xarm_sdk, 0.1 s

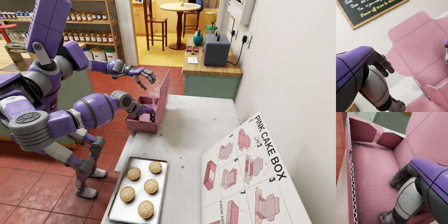R 580 -57 17, 1 0 -100, 67 74 1, 59, tips 15 10 124, 21 84 125, 4 85 125, -12 87 122. L 550 166 105, 68 -25 -68, -65 23 -73, 64, tips 15 -7 125, 21 -86 125, 4 -86 125, -12 -86 122. Base. Camera 777 -663 593, -10 77 -63, 99 13 0
right.set_servo_cartesian([580.0, -56.9, 16.9, 179.5, 0.2, 137.7])
right.set_gripper_position(525)
right.move_thumb(14.8, 9.9, 123.8)
right.move_index(20.8, 83.9, 125.4)
right.move_middle(4.2, 84.6, 125.0)
right.move_ring(-12.4, 86.5, 121.9)
left.set_servo_cartesian([550.2, 166.2, 104.5, -133.2, -0.3, -109.8])
left.set_gripper_position(562)
left.move_thumb(15.0, -7.4, 124.6)
left.move_index(21.2, -85.8, 125.3)
left.move_middle(3.9, -86.0, 125.3)
left.move_ring(-12.4, -86.3, 121.6)
base.move(0.0, 0.0, 0.0)

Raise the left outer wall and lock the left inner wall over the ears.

right.set_servo_cartesian([578.4, -59.3, 2.1, 180.4, 0.1, 137.7])
right.set_gripper_position(545)
right.move_thumb(14.7, 8.6, 124.2)
right.move_index(20.6, 84.6, 125.9)
right.move_middle(4.0, 85.1, 124.7)
right.move_ring(-12.4, 86.7, 121.9)
left.set_servo_cartesian([533.2, 188.7, 76.2, -125.8, 0.0, -108.4])
left.set_gripper_position(564)
left.move_thumb(14.9, -7.0, 124.6)
left.move_index(21.2, -85.7, 125.3)
left.move_middle(4.3, -85.9, 125.8)
left.move_ring(-12.4, -86.4, 121.7)
base.move(0.0, -0.1, 0.0)
